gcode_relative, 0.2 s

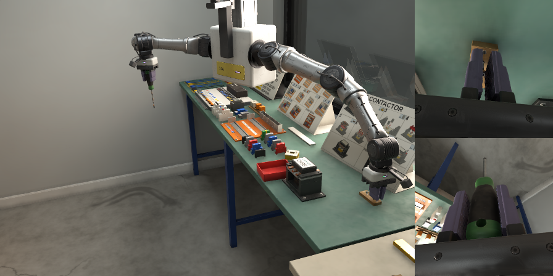R 419 -241 314, 0 0 -100, 49 -87 0, 31. L 209 866 38, 0 0 -100, 92 -39 0, 8. Base. Camera 1296 1376 763, -55 -73 -40, -78 62 -7

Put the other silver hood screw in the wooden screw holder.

T1 G91 G1 X0.0 Y0.0 Z0.0 A0.0 B0.0 C0.0 S0.0
T2 G91 G1 X0.2 Y0.2 Z-5.0 A0.0 B0.0 C0.0 S0.3
